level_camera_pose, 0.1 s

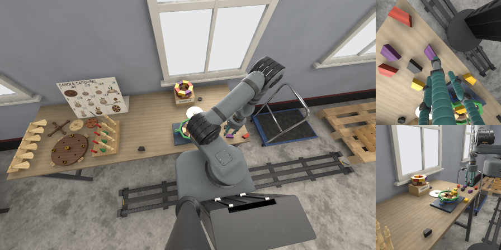R 296 838 379, -1 100 -1, 13 -1 -99, 53. Base. Camera 940, 0 89 46, 100 0 0
R574709345499600499513499401053 B500500500

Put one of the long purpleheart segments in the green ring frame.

R580715344499600499498499400053
